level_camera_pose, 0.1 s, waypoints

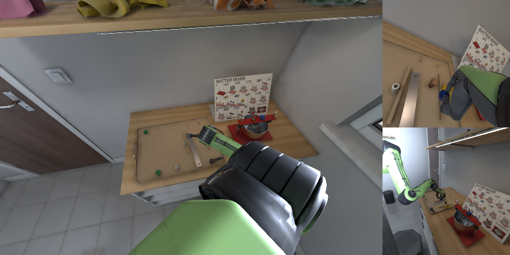R 78 650 414, 0 100 1, 23 -1 97, 4, tips 17 33 107, 18 59 109, 7 45 63, -10 43 56. Base. Head -41 53. Camera 738, 0 80 61, 100 0 0
R520663353500600501523499597004t500500500i500500500m500500500r500500500 B500500500 E500500

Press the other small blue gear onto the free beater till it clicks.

R520655353500600500523500597000t500504498i501494497 E504500
